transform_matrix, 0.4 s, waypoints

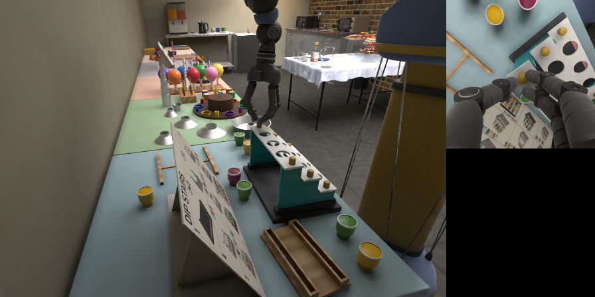R 551 -358 225, 12 2 -99, -33 94 -3, 7, tips 0 -15 177, 15 16 178, -15 13 178. Base. Camera 1178 183 543, -57 -67 -47, -75 66 -3
matrix: -0.934 -0.335 0.125 0.551 -0.336 0.942 0.017 -0.358 -0.123 -0.026 -0.992 0.225; gripper: 0.007; thumb: 0.000 -0.015 0.177; index: 0.015 0.016 0.178; middle: -0.015 0.013 0.178
base: 0.000 0.000 0.000

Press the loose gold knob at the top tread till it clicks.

matrix: -0.941 -0.337 0.041 0.554 -0.337 0.942 0.007 -0.360 -0.041 -0.007 -0.999 0.225; gripper: 0.000; thumb: 0.000 -0.009 0.177; index: 0.015 0.008 0.178; middle: -0.015 0.007 0.178
